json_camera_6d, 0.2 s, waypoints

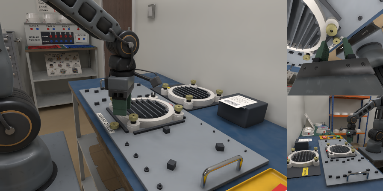R -64 37 594, -4 94 35, -15 34 -93, 41. Base. Camera 1129, 3 -94 -35
{"arm": {"position": [-0.064, 0.037, 0.594], "rotation": [0.987, 0.089, -0.130, -0.153, 0.338, -0.928], "gripper": 0.041}, "base": [0.000, 0.000, 0.000]}

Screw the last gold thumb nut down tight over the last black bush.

{"arm": {"position": [-0.074, 0.037, 0.596], "rotation": [0.986, -0.021, 0.163, 0.160, 0.346, -0.924], "gripper": 0.041}, "base": [0.000, 0.000, 0.000]}
